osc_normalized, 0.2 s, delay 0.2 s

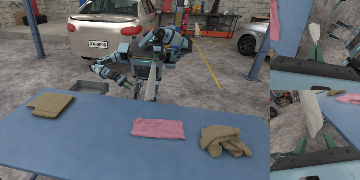R 473 -83 870, 16 91 -38, 98 -18 -1, 59. L 504 116 1144, -3 -2 -100, -98 -19 3, 2. Base. Camera 1710 193 1588, -84 -16 -51, -20 98 2

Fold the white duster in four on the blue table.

[0.000, 0.000, 0.000, 0.000, 0.000, 0.000, -0.07, -0.001, -0.001, 0.000, -0.032, 0.030, 0.229, 1.00, 0.000, 0.000, 0.000]
